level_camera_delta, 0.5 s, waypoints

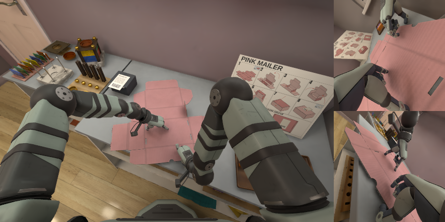R 63 704 245, -7 98 16, -35 -18 92, 31, tips 12 9 91, 13 69 91, 5 37 62, -9 34 55. L -46 699 388, -2 99 12, -100 -1 -4, 61, tips 13 11 102, 13 -89 104, 5 -36 62, -8 -34 55. Base. Head 0 54. Camera 710, 0 81 58, 100 0 0

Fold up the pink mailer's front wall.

R499504508500500500499t500501500i500500501m500499501 L496520490497504501485t496493501i511504501m500500500r500500500 B500500500 E497499
